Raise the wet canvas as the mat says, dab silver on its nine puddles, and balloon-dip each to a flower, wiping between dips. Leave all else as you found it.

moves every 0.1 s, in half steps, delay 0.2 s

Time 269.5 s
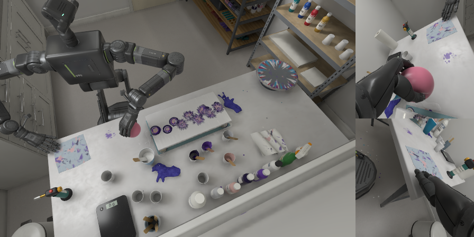C562 R282778352503600497594497465029t556604574i526643597m505654602r483645598l460623585e224691416 L418733357500600500569500572073t516499624i521412626m504411625r488414622l472415609e490687429

L353508470500536500500e426512372
L353508470500536500500e415514378
L351510471500536502500e403514386
Rm500488512 L353510472498536502500e395514397
L353510472498536502500e385512405
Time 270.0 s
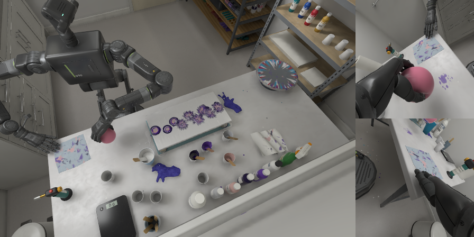C562 R282778352503600497594496466029t556604574i526643597m505654602r483645598l460623585e224691416 L386735351501600501586499551073t516499624i521412626m504411625r488414622l472415609e477690404

L353510472500534500500e373510413
L353508470500534500500
L355512470500536502500
Rm499487512 L357522472498536502500
L364536474498536502500
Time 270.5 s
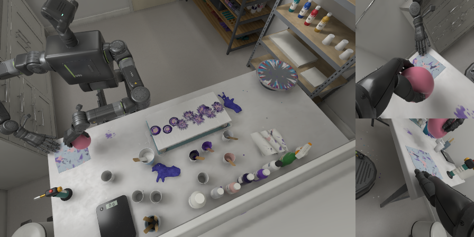C562 R282778352503600497594496466029t556604574i526643597m505654601r483645598l460623585e224691416 L347738343501600501598499521073t516499624i521412626m504411625r488414622l472415609e441693378

L374548476498534502500e353528482
L402546482500526502500e376524495
L433536488500518502500e410516502
L469518494
Rm499487513
